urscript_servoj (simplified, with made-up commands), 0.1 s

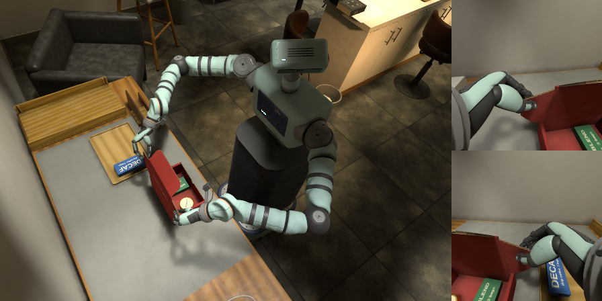R joints 63 61 -50 101 67 -51 103, 622 -143 180, 17 68 -71, 97 -25 -1, 7, tips 13 26 105, 18 49 106, 3 44 106. L joints 71 64 -61 97 71 -41 97, 630 139 182, 14 -70 -70, -98 -19 -1, 0, tips 13 -30 105, 18 -42 106, 3 -44 107. Torso joints 221. Base. Camera 821 569 1210, -39 -45 -81, -83 56 9
right: servoj([1.1028, 1.0607, -0.8668, 1.7600, 1.1744, -0.8928, 1.8010])
right: rq_move(232)
right: set_thumb([0.013, 0.026, 0.105])
right: set_index([0.018, 0.049, 0.106])
right: set_middle([0.003, 0.044, 0.106])
left: servoj([1.2437, 1.1090, -1.0663, 1.6980, 1.2461, -0.7075, 1.7004])
left: rq_move(253)
left: set_thumb([0.013, -0.030, 0.105])
left: set_index([0.018, -0.042, 0.106])
left: set_middle([0.003, -0.044, 0.107])
set_torso([0.221])
set_base([0.000, 0.000, 0.0000])

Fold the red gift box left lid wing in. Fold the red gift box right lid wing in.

right: servoj([1.0826, 1.0304, -0.8458, 1.8470, 1.0095, -1.0844, 2.1262])
right: rq_move(255)
right: set_thumb([0.013, 0.030, 0.104])
right: set_index([0.018, 0.043, 0.105])
right: set_middle([0.004, 0.043, 0.105])
left: servoj([1.2284, 1.0925, -1.0452, 1.7897, 1.0305, -0.8926, 2.0881])
left: rq_move(255)
left: set_thumb([0.015, -0.050, 0.096])
left: set_index([0.016, -0.030, 0.100])
left: set_middle([0.004, -0.036, 0.101])
